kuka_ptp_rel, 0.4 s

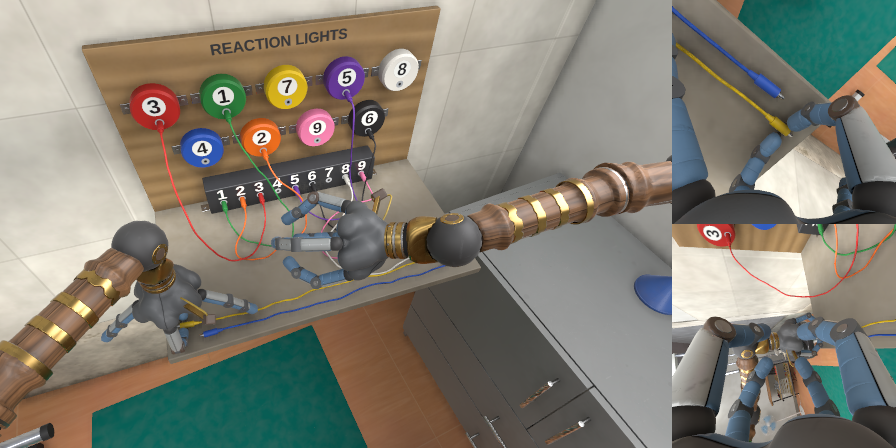R joints 46 80 -109 132 6 -34 -64, 611 87 236, 52 78 -34, -72 19 -67, 55, tips 0 -38 179, 37 0 179, 0 37 178, -37 0 179. L joints 63 68 -99 103 67 -87 37, 636 327 4, 0 0 -100, -99 11 0, 20, tips 0 20 163, 146 0 157, -1 -20 163, -146 0 157. Torso joints 394. Base. Camera 169 184 821, 60 -24 -77, -33 -94 4

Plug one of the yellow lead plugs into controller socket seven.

R: PTP_REL {A1 -0.02, A2 -0.03, A3 -0.02, A4 -0.05, A5 -0.02, A6 0.01, A7 -0.01}
R: GRIP(55.5)
L: PTP_REL {A1 -0.08, A2 0.26, A3 -0.66, A4 -0.34, A5 0.12, A6 0.80, A7 0.00}
L: GRIP(19.7)
L: SET_middle({middle_x 1.0, middle_y 0.3, middle_z 0.8})
